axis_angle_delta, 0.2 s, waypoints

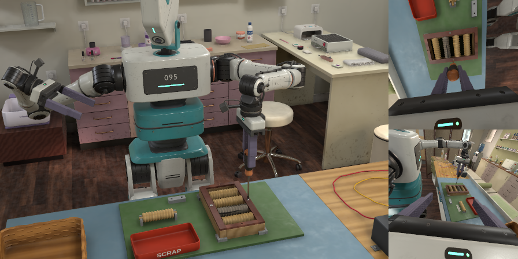R 265 -317 353, 32 86 -40, 94 -32 7, 128. L 502 189 206, 0 0 -100, -100 -5 0, 30. Base. Camera 1748 -248 927, -89 18 -42, 21 98 -3

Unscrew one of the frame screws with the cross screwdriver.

right position: 0.1 0.0 0.0; rotation: -0.15 -0.22 -0.96 0.2
left position: 0.1 0.1 -0.4; rotation: 0.00 0.00 1.00 15.5; gripper: 0.0
base: 0.0 0.0 0.0
